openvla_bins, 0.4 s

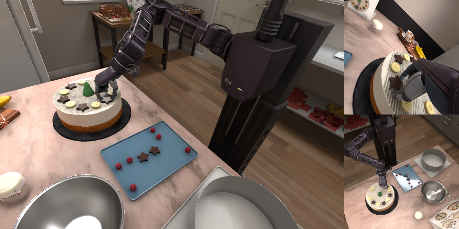R -237 -63 664, -14 75 64, -94 10 -32, 17, tips 12 18 105, 12 60 105, 6 36 59, -8 35 52, -18 34 47. Base. Camera 527, 11 -75 -66

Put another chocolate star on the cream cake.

128 125 126 128 128 128 56 128 128 128 128 128 128 128 128 129 128 127 131 128 128 130 128 128 128
